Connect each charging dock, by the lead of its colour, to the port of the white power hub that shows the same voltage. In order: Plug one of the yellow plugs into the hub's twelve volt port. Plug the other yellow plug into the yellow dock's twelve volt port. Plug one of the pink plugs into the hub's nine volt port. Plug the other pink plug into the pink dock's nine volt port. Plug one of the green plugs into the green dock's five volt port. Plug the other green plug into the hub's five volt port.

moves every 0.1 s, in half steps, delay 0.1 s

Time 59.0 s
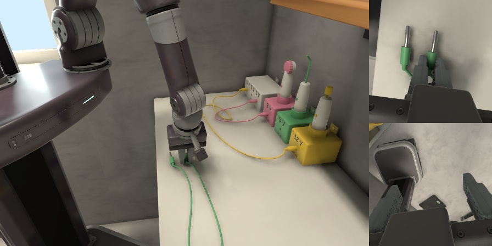C533 R426559273500600500462500407094e402455319 L497617387493595529599502515013e478501386

L532448526503546524500
L554462537506552527500
L571480544506552527500
L575490546504552526500
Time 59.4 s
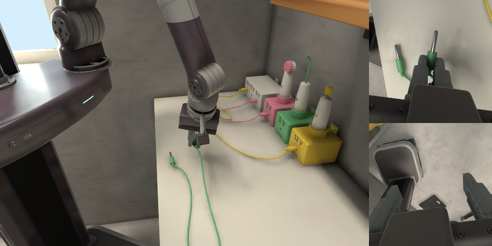C533 R426559273501600500462500407094e402455319 L506608393487593534596520482013e481495390

L571494544503552524500
L575496546504556514500
L581500545500558502500
L589502544499558494500
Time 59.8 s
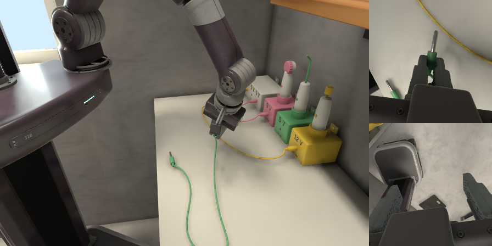C533 R426559273501600500462500407094e402455319 L522607402488591540578534448013e489499394

L598504546497558490500
L597508544496556488500
L593510541496552488500
L576508533497544490500
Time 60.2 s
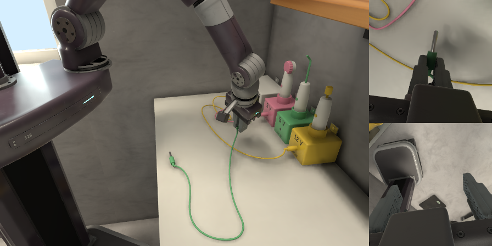C533 R426559273501600500462500407094e402455319 L542608412509592538553528420013e493502400

L554504523499534492500
L528500512499520494500
L508498503
hold
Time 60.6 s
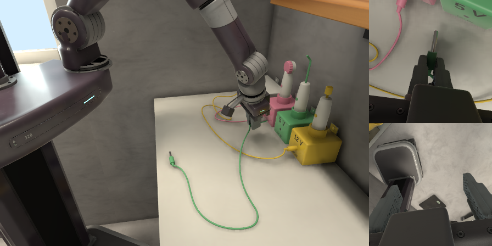C533 R426559274501600500462500407094e402455319 L551610416520592534536525410013e496504405

hold
L504504497500508502500
L509510493503518504500
L514516488503526504500
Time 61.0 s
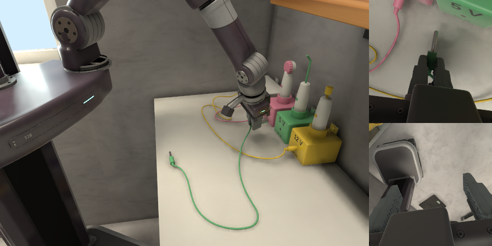C533 R426559273501600500462500407094e402455319 L552610415521592534532526409013e496504405

L516518488503530506500
L517512491503524504500
L518506495502514502500
L518504499
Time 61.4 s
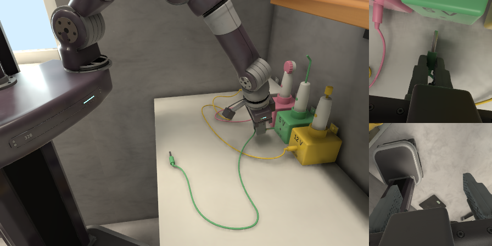C533 R426559273501600500462500407094e402455319 L556614413524592532514529405013e498508404

L520500501500502500500
L521498503
L523498503
L525498504
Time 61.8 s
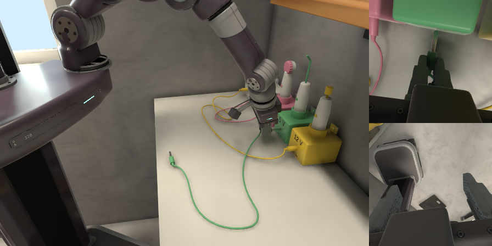C533 R426559274501600500462500407094e402455319 L561614413524592531513529405013e500511405

L525498504
L525498504500500498500
L527498504
L525496504
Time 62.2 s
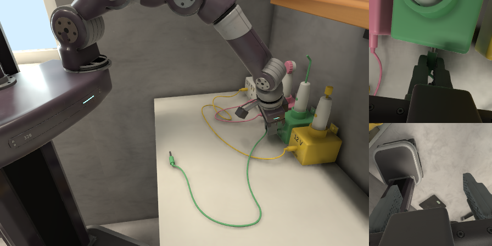C533 R426559273501600500462500407094e402455319 L565614414523592531513529405012e502514405

L529496504
L531496504
L527496504
L525496504
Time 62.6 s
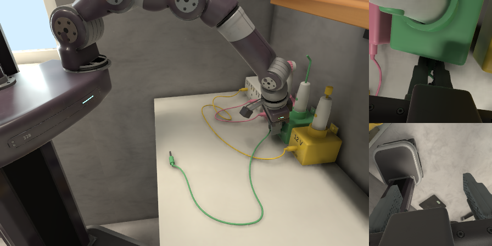C533 R426559273501600500462500407094e402455319 L568614414522592531513529405012e504516406

L529496504
L531498506
L533496505
hold
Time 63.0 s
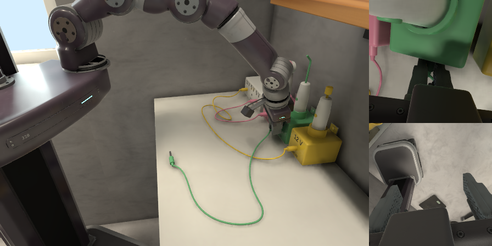C533 R425559273501600500462500407094e402455319 L568614414521593531512529405013e504518406

hold
L510496503
L496496501
L494496499
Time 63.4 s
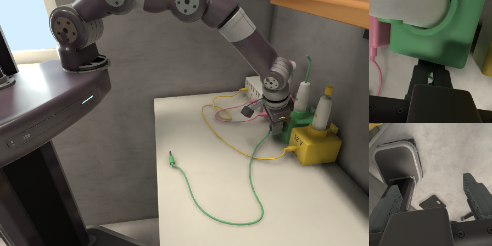C533 R426559273501600500462500407094e402455319 L568614414522592531512529405013e504517406

hold
hold
hold
L494494501500500500516
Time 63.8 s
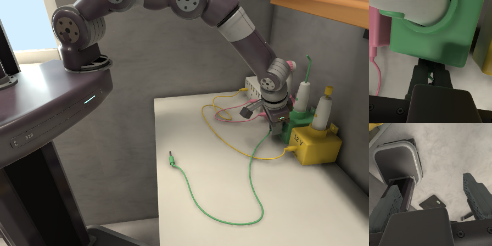C533 R427559274500600500462500407094e402455319 L568614414524592531513529405012e503516406

hold
hold
hold
L498496498
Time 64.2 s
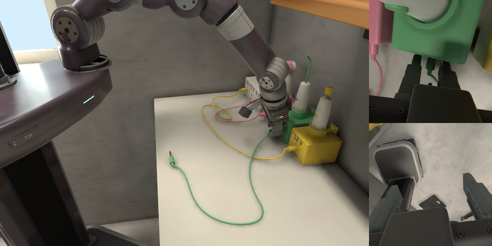C533 R426559274501600500462500407094e402455319 L568614414524592531513529405028e503515406

L493480493500496498500
L484462486497492496500
L471454482495482493500
L457458480492472489500
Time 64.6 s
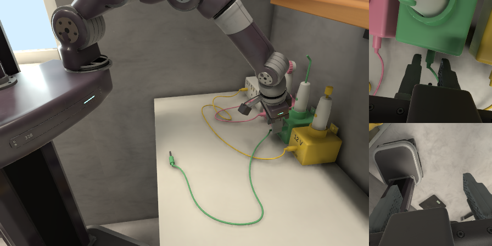C533 R426559274500600500462500407094e402455319 L566609412525592531517528405028e501511405

L442472478490468487500
L430486476490466487500
L424494477490466487500
L422496475490466487500
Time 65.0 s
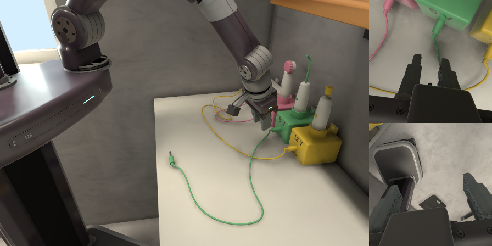C533 R426559274500600500462500407094e402455319 L553604407527591531541519411028e494501402

L428498478490466487500
L433498481490466487500
L435500481490466487500
L432502480490466489500
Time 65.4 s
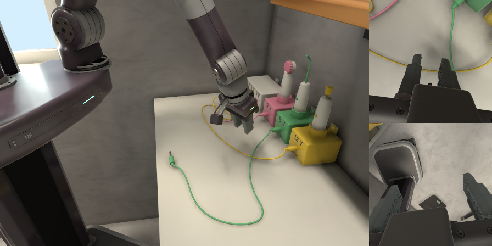C533 R426559273500600500462500407094e402455319 L539603402529590532563507423028e485496399

L432504480491464493500
L429504482492464497500
L424506481494464501500
L422508479495462505500
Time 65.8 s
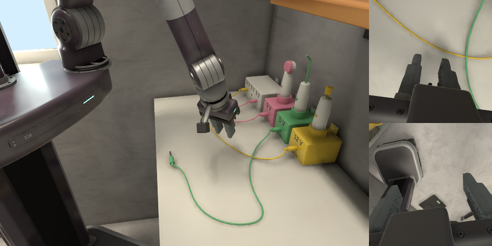C533 R426559273500600500462500407094e402455319 L525604398525591534581499441028e477494396

L422508479493462505500
L420510477493464505500
L416510476493464507500
L414512476495462507500
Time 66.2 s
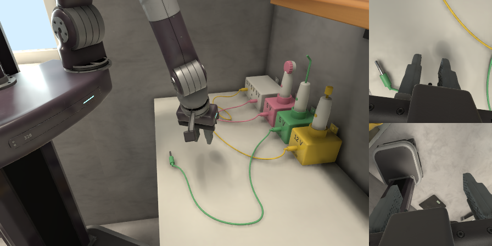C533 R426559273500600500462500407094e402455319 L508606392514593535594499465028e472493392

L416512476495462507500
L422512477493464505500
L437510481493470505500
L454506489495480505500
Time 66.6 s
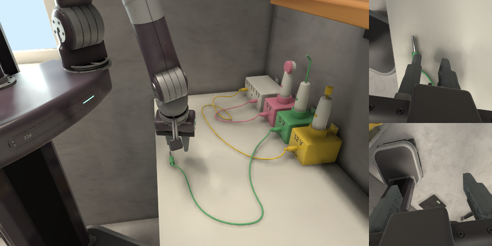C533 R426559273500600500462500407094e402455319 L491609387502594533600501491028e467493389

L475504494499488504500
hold
hold
L500498502498500500500
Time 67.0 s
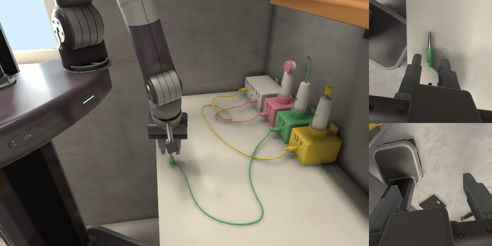C533 R426559273501600500462500407094e402455319 L487609386498595532600503498028e466493387

hold
hold
hold
hold
L498508500500494498500
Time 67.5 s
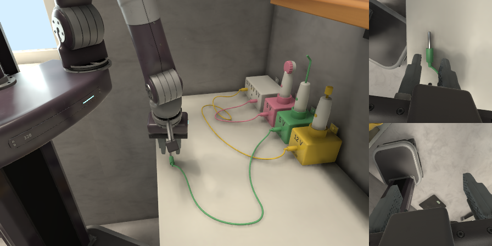C533 R426559273501600500462500407094e402455319 L487609386498595531600503498028e466492388

L498518502497486496500
L500524502497480496500
L500526500497476496500
L498528500497482496500
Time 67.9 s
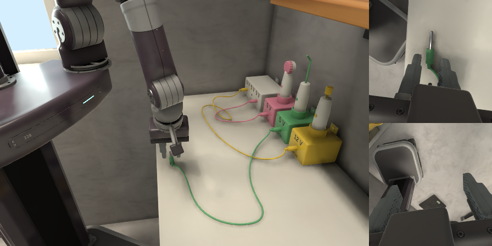C533 R426559273501600500462500407094e402455319 L487613386496595530600501509028e467495387

L498528502498488498500
L498526502
L500524502
L500514500
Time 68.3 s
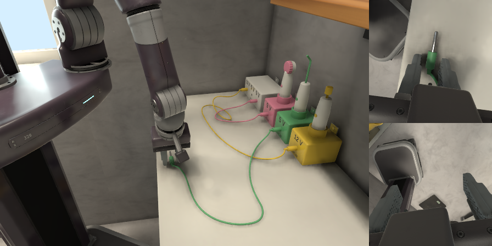C533 R426559273501600500462500407094e402455319 L487619386495596529599500517028e470500386

hold
hold
L498500500498500498471
hold
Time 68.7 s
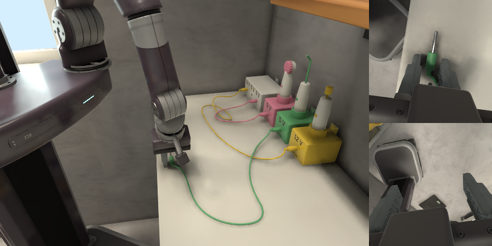C533 R426559273501600500462500407094e402455319 L487621386495596529599500517028e470502386

L500500500500502500500
hold
hold
L500500502
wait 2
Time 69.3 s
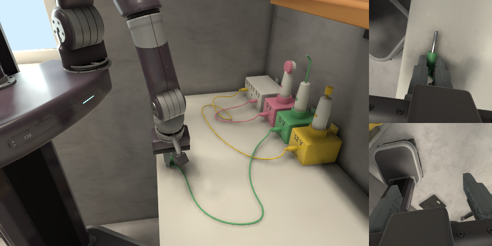C533 R426559273501600500462500407094e402455319 L487621386495596529599500517013e470501386

L500474502500506502500
L503450506499512506500
L512444525499520510500
L521452547500528514500
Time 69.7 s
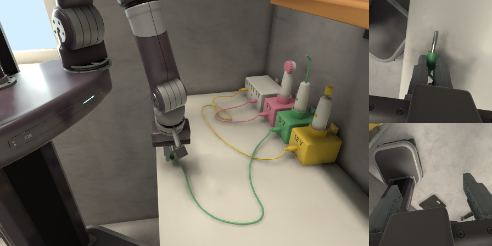C533 R426559273501600500462500407094e402455319 L487614386494596528599503511013e469497387

L535466572500532516500
L545482586500534516500
L550490594500534516500
L546494592500534516500
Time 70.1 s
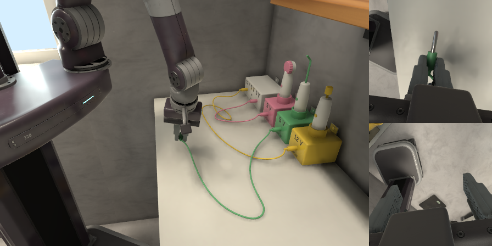C533 R426559273501600500462500407094e402455319 L495608401489595529598515487013e473491397

L543494587500536516500
L542494581500536514500
L542496581502534514500
L544496582502534514500
